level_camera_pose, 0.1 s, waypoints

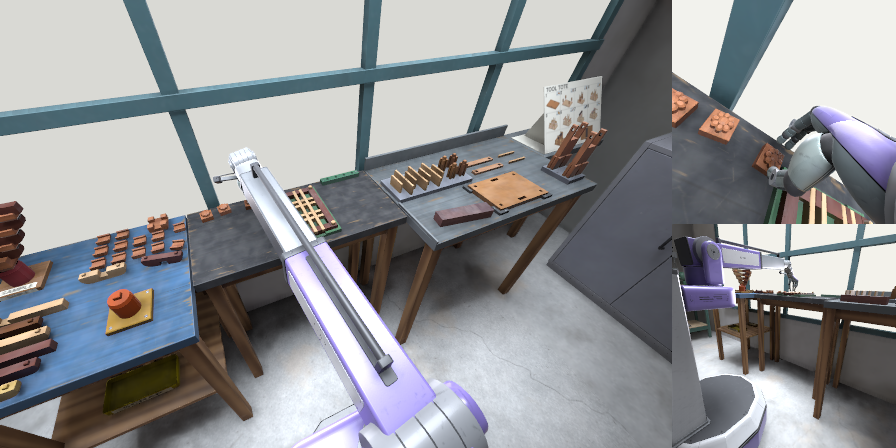R -320 618 811, 0 100 0, -34 0 94, 36, tips 15 22 122, 23 73 123, 6 73 123, -8 32 78, -18 32 70. Base. Camera 1487, 0 68 73, 100 0 0
R420655453500600500466500594036t500500500i500500500m500500500r500500500l500500500 B500500500

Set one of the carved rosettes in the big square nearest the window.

R420659453500600500467499594036i500501500m499500500r499499500l501500500 B501500500
